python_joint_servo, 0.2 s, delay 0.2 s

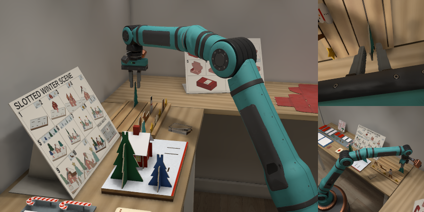R joints 26 30 63 0 86 49, 861 -393 115, 0 0 -100, 97 25 0, 22. Base. Camera 104 933 548, 41 -85 -33, -90 -43 0
arm.servo_j([0.457, 0.524, 1.107, 0.003, 1.503, 0.864])
arm.gripper.move(0.022)
base.move(0.000, 0.000, 0.000)

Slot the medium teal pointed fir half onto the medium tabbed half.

arm.servo_j([0.457, 0.525, 1.106, 0.003, 1.504, 0.863])
arm.gripper.move(0.000)
